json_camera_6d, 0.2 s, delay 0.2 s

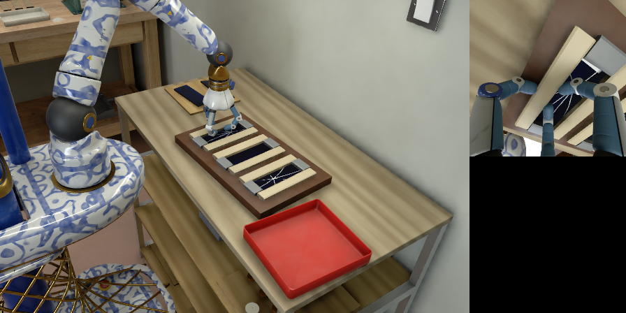R -52 -82 1330, -4 81 59, 60 49 -63, 36, tips 0 -27 133, 22 13 133, -22 13 133. Base. Camera 1592, 3 -80 -59
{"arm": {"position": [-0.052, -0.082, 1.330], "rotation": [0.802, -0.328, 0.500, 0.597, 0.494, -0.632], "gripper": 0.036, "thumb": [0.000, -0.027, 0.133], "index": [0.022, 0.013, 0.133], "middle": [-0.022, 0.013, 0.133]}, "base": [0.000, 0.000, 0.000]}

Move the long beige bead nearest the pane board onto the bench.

{"arm": {"position": [-0.052, -0.080, 1.331], "rotation": [0.801, -0.326, 0.502, 0.597, 0.494, -0.632], "gripper": 0.018, "thumb": [0.000, -0.017, 0.128], "index": [0.011, 0.006, 0.126], "middle": [-0.011, 0.006, 0.126]}, "base": [0.000, 0.000, 0.000]}
